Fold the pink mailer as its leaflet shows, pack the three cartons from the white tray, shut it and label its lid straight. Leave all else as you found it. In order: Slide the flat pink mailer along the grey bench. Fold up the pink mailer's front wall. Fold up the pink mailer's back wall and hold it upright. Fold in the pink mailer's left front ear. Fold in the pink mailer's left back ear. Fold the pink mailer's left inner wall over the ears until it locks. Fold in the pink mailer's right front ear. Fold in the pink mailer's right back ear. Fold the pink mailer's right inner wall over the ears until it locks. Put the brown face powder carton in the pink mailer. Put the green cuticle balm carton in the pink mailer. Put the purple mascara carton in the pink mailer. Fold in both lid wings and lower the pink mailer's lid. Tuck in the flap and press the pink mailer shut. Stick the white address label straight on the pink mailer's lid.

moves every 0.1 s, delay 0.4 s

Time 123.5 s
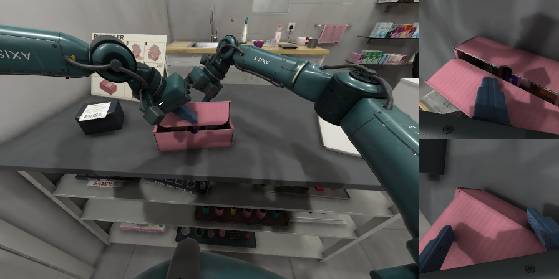C539 R481567374437578500563551559101e564534318 L489559342554575538416552516000e399505279

R499508499 L500507499
R500509499 L500507498501500500500
R500508499502500499500 L500507498
R500507498504500499500 L500507496
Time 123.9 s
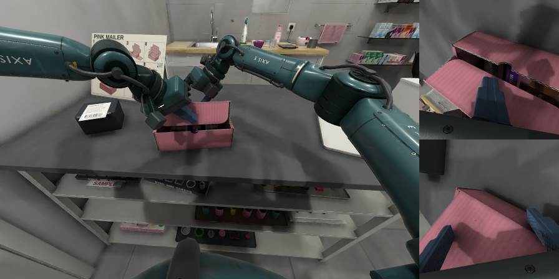C539 R480567374437578500563550559100e564534318 L489560343553573542416551518000e399504279

R500507498505500499500 L500507496
R500507499506499500500 L500506496
R500507499507499500500 L500503496
R500507499508500499500 L500499498
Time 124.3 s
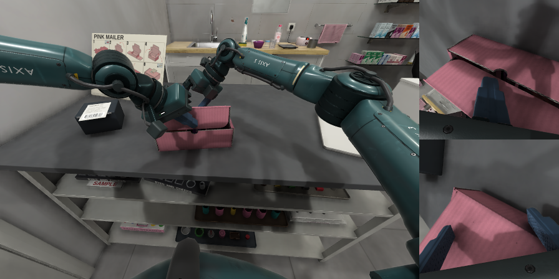C539 R480569374437578503563549561100e566535318 L490564341554573542416551519000e399504279

R500506500508500499500 L500499498
R500505500507500500500 L500499497499500500500
R500504500505500500500
L500500499
